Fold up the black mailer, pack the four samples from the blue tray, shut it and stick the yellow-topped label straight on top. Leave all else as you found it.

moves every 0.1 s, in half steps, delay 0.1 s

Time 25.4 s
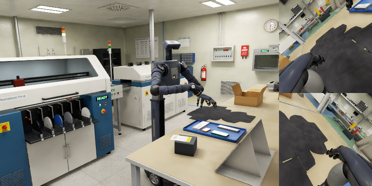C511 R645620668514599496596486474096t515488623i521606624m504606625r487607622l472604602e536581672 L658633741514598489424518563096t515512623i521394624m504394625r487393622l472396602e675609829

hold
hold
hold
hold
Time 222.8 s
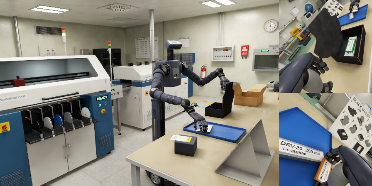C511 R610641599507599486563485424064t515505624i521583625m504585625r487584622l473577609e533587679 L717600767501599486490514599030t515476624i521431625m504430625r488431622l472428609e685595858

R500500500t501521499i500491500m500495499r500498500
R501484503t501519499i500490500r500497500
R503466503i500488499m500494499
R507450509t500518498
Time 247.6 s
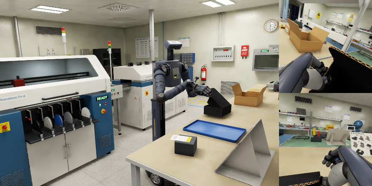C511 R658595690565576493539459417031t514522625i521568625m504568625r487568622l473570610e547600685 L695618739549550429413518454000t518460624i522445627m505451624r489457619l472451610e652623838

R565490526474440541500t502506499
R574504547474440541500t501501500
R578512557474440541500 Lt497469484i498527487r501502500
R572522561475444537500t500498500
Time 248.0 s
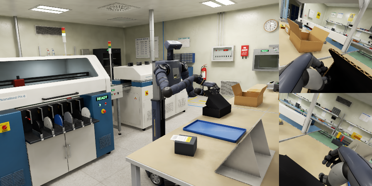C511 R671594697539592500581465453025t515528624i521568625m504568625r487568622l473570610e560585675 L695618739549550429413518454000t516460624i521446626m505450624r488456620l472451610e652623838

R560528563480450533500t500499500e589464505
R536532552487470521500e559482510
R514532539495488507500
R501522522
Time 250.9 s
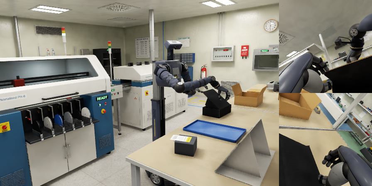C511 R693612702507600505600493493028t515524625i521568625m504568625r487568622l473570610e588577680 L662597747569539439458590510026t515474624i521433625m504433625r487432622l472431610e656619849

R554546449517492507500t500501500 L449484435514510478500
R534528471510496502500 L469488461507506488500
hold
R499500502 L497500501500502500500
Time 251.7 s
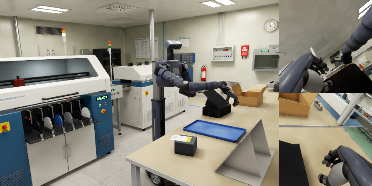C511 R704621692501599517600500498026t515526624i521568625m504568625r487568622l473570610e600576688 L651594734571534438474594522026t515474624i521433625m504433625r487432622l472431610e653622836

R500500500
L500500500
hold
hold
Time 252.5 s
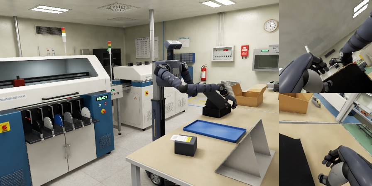C511 R700628691502599517600500492026t515526624i521568625m504568625r487568622l473570610e597579687 L658593729565542436470591529026t515474624i521433625m504433625r487432622l472431610e657620835

R489522506 L521518481502502501500
hold
L499500502
hold
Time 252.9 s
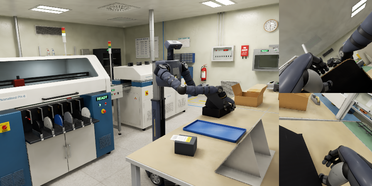C511 R699632692502599517600500490025t514527624i521568625m504568625r487568622l473570610e594582686 L662596726563543436470590531026t515474624i521433625m504433625r487432622l472431610e661619834

hold
Rt501498500
Rt502498501
L497498501
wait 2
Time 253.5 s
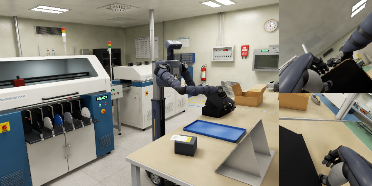C511 R699632692502599517600500490027t515526625i521568625m504568625r487568622l473570610e594582686 L662596726563543436470590531026t515474624i521433625m504433625r487432622l472431610e661619834

hold
L505506493t500496500i500504500m500505500r500505500l500506500
L511512489
L509510493t500496500i500504500m500505500r500505500l500506500
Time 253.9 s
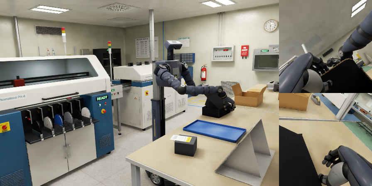C511 R698632692502599517600500490027t515526625i521568625m504568625r487568622l473570610e594582686 L662597725563543436470590531022t515472624i521435625m504436625r487435622l472434610e661619833

Lt500497500i500504500m500505500r500505500l500506500
Lt500497500i500504500m500505500r500505500l500506500
Lt500497500i500504500m500505500r500506500l500507499
Lt500496500i500505500m500505500r500506500l500506499
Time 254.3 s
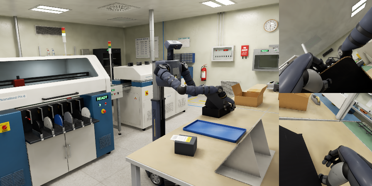C511 R699632692502599517600500490027t515526625i521568625m504568625r487568622l473570610e594582686 L663598724563543436470590531012t515468624i521440625m504442625r487441622l472442610e661619833

Rt500500499 L501500498495500496500t500496500i500505500m500505500r500506500
L504500495476500479500t500496500i500505500m500505500r500505500l501500500
L508502492458500460500t500501500i500505500e518492494
L508506491459500459500t500498500i500501500m499500500r500504500e521490481
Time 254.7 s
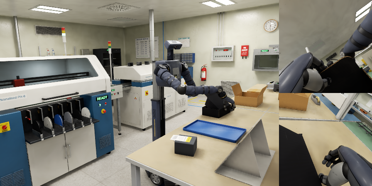C511 R698632692502599517600500490025t515527624i521568625m504568625r487568622l473570610e594582686 L664597723567528432480596520003t515465625i521446626m504448626r487448622l472444609e661619834

L511512489465500465500t501485495i499506497m500503498r501503499e515490474
Rt501497501 L508520492473500476500t503471488i499512494m500506496r501505498
L504524495481500483500t505464482i499517492m501509495r501507497l501504499
Rt502495501 L504526495491500492500i499514493r501507496
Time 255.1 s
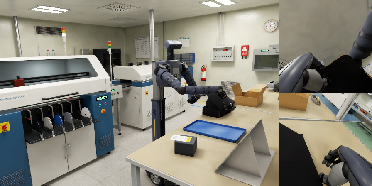C511 R699631692502599517600500490023t514530623i521568625m504568625r487568622l473570610e594582686 L664598722570495429503600497000t515463624i521449624m504449625r487448623l472442610e664617830

Rt503494501 L506526496t505467484i500515493r501508496l501505499
Rt503493501 L509528495t505469485m500510495r502509496
Rt504492502 L512530492t505470485i502516492m500511494
Rt505491502 L514524488499500502500i502517492r502510495l501505499
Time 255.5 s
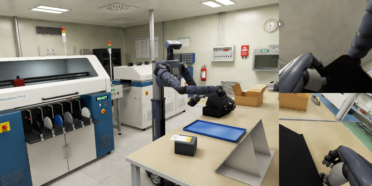C511 R699631692502599517600499491022t513530623i521568625m504568625r487568622l473570610e594582686 L664602723570491429507600494000t515460623i518448624m504448625r487447623l472443610e663617829

Rt505490502 Lt505469484i501516492m501510495r501507497l500503499
Rt506489502 L513510490
hold
Rt507489501
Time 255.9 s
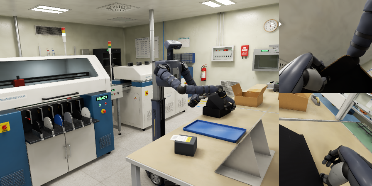C511 R699630692502599517600499491024t513529624i521568625m504568625r487568622l473570610e594581686 L664604723570490429507600494000t515460623i520448624m505448625r487448623l472445609e663617828

Rt508488501 L511510489499500502500
L514512488496500498500
Rt508487501 L516514483495500496500
Rt508486501 L519512480495500496500
Rt509486502 L522510479494500498500
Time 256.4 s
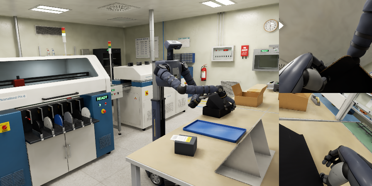C511 R699631692502599517600499491024t513529624i521568625m504568625r487568622l473570610e594581686 L665604722570487430510599491000t515460623i520448624m505448625r487448623l472446609e663617827

L519510480496500498500
L515508485
hold
L510508491501502503500
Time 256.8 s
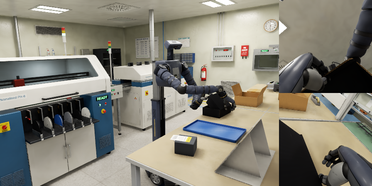C511 R699631691502599517600500491027t515526625i521568625m504568625r487568622l473570610e594581686 L667604720569481430513598487000t515461623i520448624m505447625r487448622l472446609e663617823

hold
hold
L506514492506500507500t503474488i500512495m500508497r501504498
L503518493509500508500t501489496i500505498m500503499r500502499
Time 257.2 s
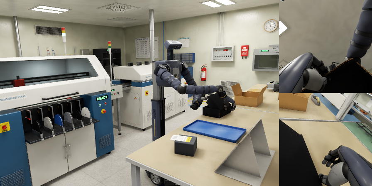C511 R699631691502599517600499491027t515526625i521568625m504568625r487568622l473570610e594581686 L667604720569481430514598486000t515461623i520448624m505447625r487448622l472446609e663617823

L503522493512502512500t500501500i499500500m500500499r500499500l500499500
L507524490513502514500t500502500i499499500m500499500r500498500l500498500
L509524489517500516500t500503499i500499499m500499499r500498499l500496500
L509522489519500517500t500502499i500499499m500500499r500498499l500495500
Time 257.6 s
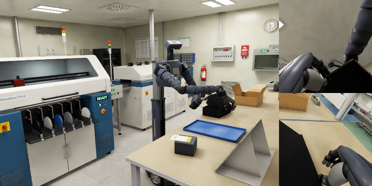C511 R699631691502599517600500491027t515526625i521568625m504568625r487568622l473570610e594581686 L667607720570489429508599492007t515464624i520444625m504442626r486444623l473445609e662617825

L512520488521500522500t500508500i500491499m500492499r501489499l500489500
Rt507490500 L513518486526500526500t500517500i500481499m500484499r500478499l498482501
L512516488528502527500t500518500i501480499m500485498r502482498l500484501
L508512491526502526500t500510500i501485499m500491498r501491499l500488500
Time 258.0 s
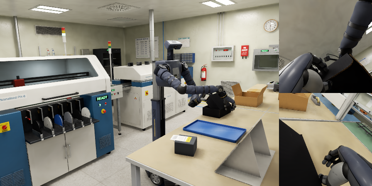C511 R699631691502599517600500491028t516525625i521568625m504568625r487568622l473570610e594581686 L668611718571509430494600506033t515476624i520430625m504427626r487431623l472432609e661618828

R497508507 L507514494525500524500t500501500i501492499r501499500
Rt504492501 L506512496525500524500t500497500m501504499r500501500
L502506501525500524500i501500500m500507500
R498502506t504493501 L498502506521500522500i500504501m500508501e499502508
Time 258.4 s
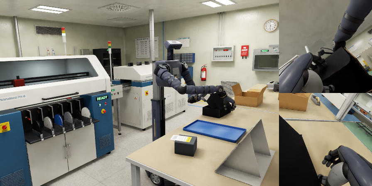C511 R699631692502599517600500491029t517524624i521568625m504568625r487568622l473570610e594581686 L668613718567533433477595523056t515485624i521413624m504414623r488422622l472421609e660619832

R502470501t504494501 L492502508518500519500i500508501m500506501
R502432501t503495501 L492502509515500515500i500510501
R484412517493502495500 L494502508511500509500i500509501m500501501
R462416538487504495500t498503500 Li499507501
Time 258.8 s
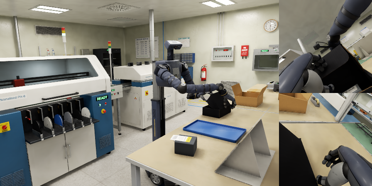C511 R699624692502599517600500491033t519520625i521568625m504568625r487568622l473570610e594579685 L667614720561549438465587535048t515483624i522417624m504423624r488422621l472421609e659620833

R448422552487506495500t497505499e460476466 L498502499i499503501
R448430552488506493500t497506499
R466460533t498503499 Lm500501500
R490486513
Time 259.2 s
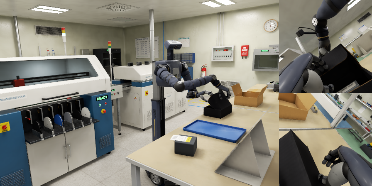C511 R690606701508599507599493487026t515527624i521568625m504568625r487568622l473570610e586574678 L666614720560552439464586537045t515483624i521424626m504423625r488422621l472421609e658620834

Li501498499
Rt501498501
Rt501498501 Li501498500
Rt501498501 Lm500500501
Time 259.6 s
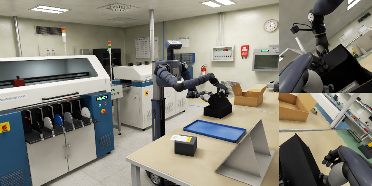C511 R688604703508599507599493487025t514528624i521568625m504568625r487568622l473570610e585574677 L666614720560552439464586537045t515483624i521423625m504424625r488422621l472421609e658620834

R493500506 L502502496
R482498516t501497501 L503506493501498503500i499501500m500499501
R477500523t502496501 L501508492504496506500
R475508522 L499508497511498509500m500497501
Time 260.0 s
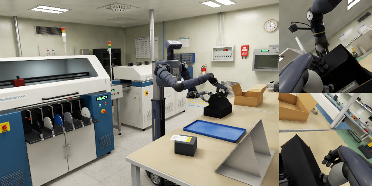C511 R687604704508599506599493487023t514529624i521568625m504568625r487568622l473570610e584574677 L666614720560552440463585537044t515483624i521424625m504425625r488422621l472421609e658620833

R478516521499500502500t503494501 L497512501509500508500
R481522518t503493501 L495520507505500504500i500497501
R485524515t503491501 L494526508i501496501m499496501
R487524514t504490501 L495528507i501495501
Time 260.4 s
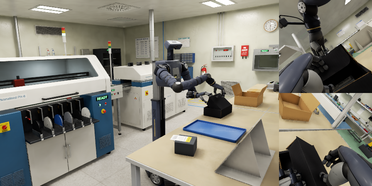C511 R682606708508600506599493487022t514531624i521568625m504568625r487568622l473570610e582576677 L665618720558559443458581541043t515483624i521426625m504425625r488422621l472421609e656621833

R487526514t504490502 L495530507
R487528514t504490502 L496530505i500495500m500496500
R488528512 L498530504i500495500m500495500
R488530512t503490502 L498530504i500495500e501500503
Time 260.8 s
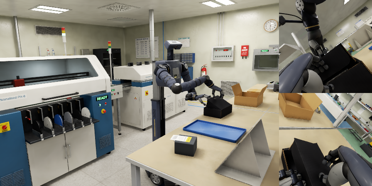C511 R680610711508600506599493487024t515528624i521568625m504568625r487568622l473570610e580579677 L663624722558559444458581541044t515483624i521425625m504425625r488422621l472421609e654622835

R490526509 L502524501i500496500
Rt504490502
Rt503490502 Lm500494501
L503498497
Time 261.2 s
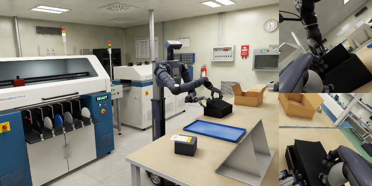C511 R679614712508600506599493487026t515527624i521568625m504568625r487568622l473570610e579581678 L663629723558559444458581541045t515483624i521422625m504425625r488422621l472421609e654622836

R499508502500500500500t502492501 Li500497501m500495501
R499506502
Rt501497500
R497508503t500498500 L497496503501500503500i500498500m500498500
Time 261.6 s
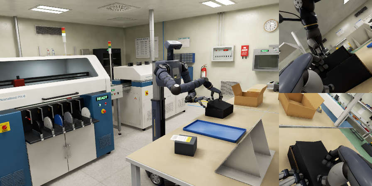C511 R679614712508600506599493487031t517522625i521568625m504568625r487568622l473570610e579581678 L663629723558559444458581541047t515483624i521423626m504421626r488422621l472421609e654622836

R494514504 L486490512504500506500
R491522505t500499500 L475482522511498511500i500501500m500501500
R491530505t499500500 L471476527518496519500i500502500m500503500
R493534506 L476480520516496518500m500503500
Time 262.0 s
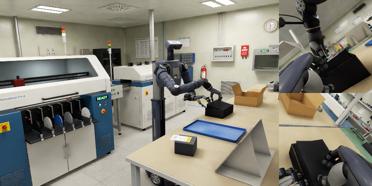C511 R678617713508600506599493487030t516523625i521568625m504568625r487568622l473570610e578582678 L659627726555566448453576545048t515483624i521421626m504420626r488422621l472421609e652623837

R496534505496498500500t499500500 L487490510509498508500
R498532504491496501500 Li500501500m500501500
R501530503489494500500t499500500
R499522502491496501500
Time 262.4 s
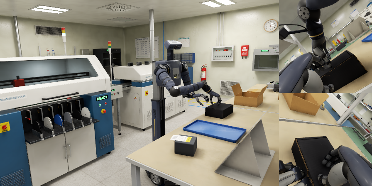C511 R677624714507600502599493490029t516524625i521568625m504568625r487568622l473570610e577585679 L656625728551572453447569549046t515483624i521423626m504423626r488422621l472421609e650624837

Rt499501499
hold
Rt499500500
R503508499
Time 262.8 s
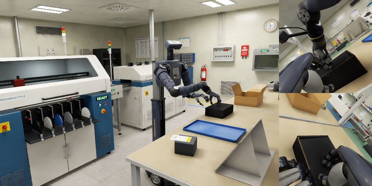C511 R676625714507600499599493491027t516525624i521568625m504568625r487568622l473570610e577586680 L656625728551572453448570549045t515483624i521423626m504423626r488422621l472421609e650623837

Rt499501500
Rt499501500
L504502500
Rt500502501
hold
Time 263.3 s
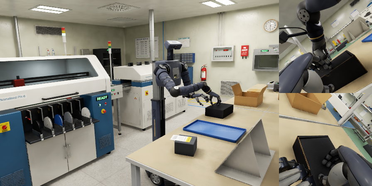C511 R676625714507600499599493491027t515525624i521568625m504568625r487568622l473570610e577586680 L656625729551572453448570549045t515483624i521423626m504423626r488422621l472421609e650623837

hold
Rt500502500
R500504496 L506498501503500503500t500496501i500506500m500505500r500504500l500504500
R492476488498502495500t500502500e484486487 L522480516517504520500t500488501i500513500m500513500r500512500l500512500e522492499
R480446476495504485500 L538462534535508536500t500488500i500514500m500513500l500512500e544484495
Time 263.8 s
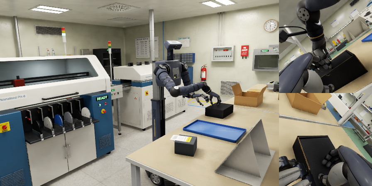C511 R676625714507600499599493491026t516526625i521568625m504568625r487568622l473570610e577586680 L657625729550573453447569550043t515482624i521425626m504424626r488423621l472422609e650623837

R471440470491510470500 L548454545542512540500t500488499i500507499r500512500l500511500e560474491
R465454470486516455500t500499499 L552454551540518534500t500494499i500505499m500506499r500504500
R465466470484520450500 L560458554531524524500r500504500
R467472471485520448500 L568462555522526516500t500498499m500502499
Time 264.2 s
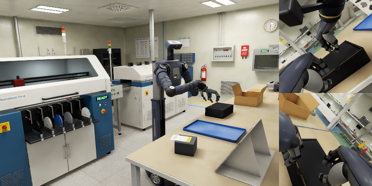C511 R671614708527596491595472485025t515527625i521568625m504568625r487568622l473570610e565585676 L666617738525593473438536570016t515468624i521438625m504438625r488437621l472436609e662618837

R470474474485520448500t500499500 L574466555515528511500t501489496i500507498m500503499
R470474474484520450500 L574468555512530507500t500498500i500501500m501500500
R469474471483520449500 L572468555512530507500t501493498i500503499m500502500
R469476471483520447500e438548550 L572468555511528509500t501487496i499507498m500504499
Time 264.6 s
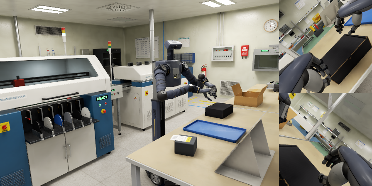C511 R665607701558577475574437477026t515526624i521568625m504568625r487568622l473570610e547595682 L682609751512598482452521585005t516462622i521443624m504441624r488439621l472437609e678605850

R471478470483520447500 L573468553511528509500t500502501i500499500m500499500
R475480472484518452500 L568472549510528507500t499510503i500495502m500497501
R485488485491510470500 L541482531505518504500t499510503
R495498496496504490500 L513494510
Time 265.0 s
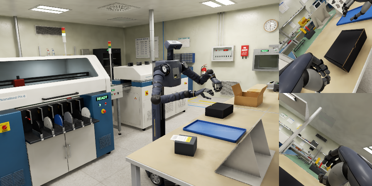C511 R660601694577547457541412478027t515526624i521568625m504568625r487568622l473570610e536605693 L697602763504599489471511595005t515462623i521442624m504441625r488439621l472437609e687589864

R499502497499502497500 L500500500502500501500
hold
hold
hold
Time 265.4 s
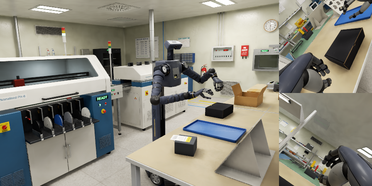C511 R659600693579542455537409479027t515526624i521568625m504568625r487568622l473570610e535606694 L699601764503599490474510596012t515467624i521440626m504440625r488439621l472437609e687588865

hold
hold
L497500501
hold
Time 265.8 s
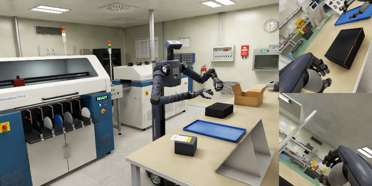C511 R659600693579542455537409479027t515526624i521568625m504568625r487568622l473570610e535606694 L699601764503599490473510596012t515467624i521440626m504440625r488439621l472437609e687588865

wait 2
Rt500499501i500502501
Rt500491502i501511503m500506502r500495498l500499499
Rt500478502i502524502m500519503r501479484l503487495
Rt500470499i502528499m501529501r502474467l506473480
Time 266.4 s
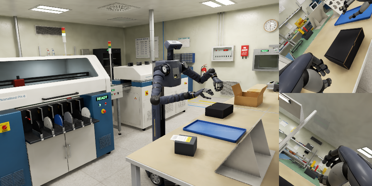C511 R659600693579542455537409479032t515523625i521572627m504569626r487567621l473569609e535606694 L699601764503599490473510596012t515467624i521440626m504440625r488439621l472437609e687588866

Rt500472497i502525497m502528499r503481453l506472462
Rm502520498r501493467l503485462
Rm501510498l500498474
Rr500500497l500500491
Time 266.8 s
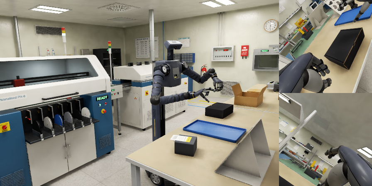C511 R659600693579542455537409479096t515490624i524604625m506603626r490539573l479538571e535606694 L699601764503599490473510596012t515467624i521440626m504440625r488439621l472437609e687588866

Ri500501500r500500498l501500498
Rr500500498l501500498
Rr500500498
Rr500500498
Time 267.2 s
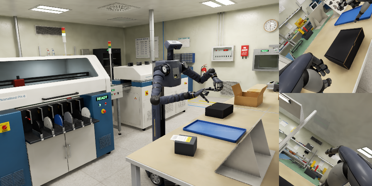C511 R659600693579542455537409479096t515488623i524606624m506607625r490539569l479538561e535606694 L699601764503599490473510596012t515467624i521440626m504440625r488439621l472437609e687588866

hold
Rr500501499 B500500499
Rr500501499 B500500495
B500500488
B500500480
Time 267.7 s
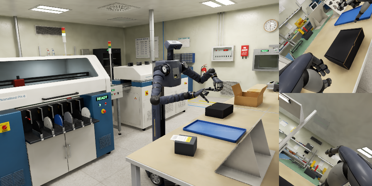C511 R658600693579542455537409479096t515488623i524606624m506607625r490540567l479539560e534606695 L699601764503599490474510596012t515467624i521440626m504440625r488439621l472437609e688588865

B500500474
L499500497 B500500468
R498500499 B500500462
B500500457
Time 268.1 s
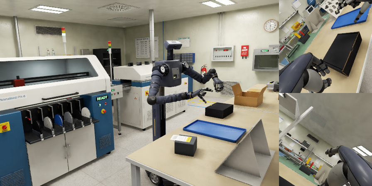C511 R650600687575542449535409476096t515488623i524606624m506607625r490540567l479539560e526606698 L695601754502599490481510598012t515467624i521440626m504440625r488439621l472437609e692588856

R498498499 L498498499 B500500452
B500500446
R498500499 L498500499 B500500441
B500500437
